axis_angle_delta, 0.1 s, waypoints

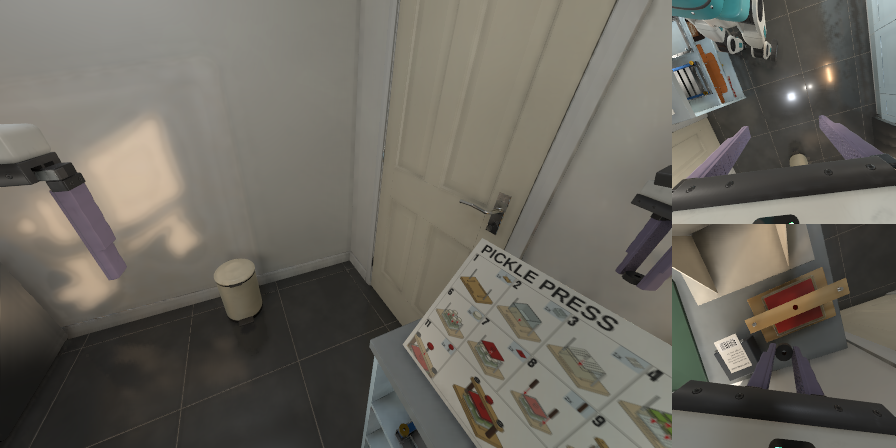R 507 -551 223, 0 0 -100, 100 -4 0, 30. L 359 358 331, 0 0 -100, -29 96 0, 128. Base. Camera 160 3 527, 86 3 -51, 3 -100 0

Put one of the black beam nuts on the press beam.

right position: 0.0 0.0 0.0; rotation: 0.20 -0.51 -0.84 0.4; gripper: 2.4
left position: 0.1 0.0 0.0; rotation: 0.26 0.53 -0.81 0.7
base: 0.0 0.0 11.9
